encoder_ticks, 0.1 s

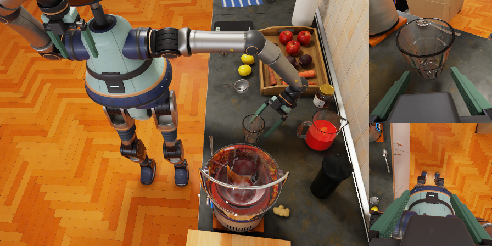R joints 154 -1 -98 57 -29 115 -112, 284 24 566, 0 0 -100, 0 -100 0, 80. L joints 149 83 121 57 31 84 25, 189 580 56, 47 -63 -62, -79 -61 1, 80. Torso joints 448. Camera 888 443 1119, -55 -14 -82, -9 99 -11
3800,2032,934,2692,1723,3359,776,80,3740,2991,3426,2693,2404,3007,2331,80,448

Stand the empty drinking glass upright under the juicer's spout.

3799,2032,934,2692,1723,3359,776,80,3754,3001,3465,2742,2371,2936,2339,80,448
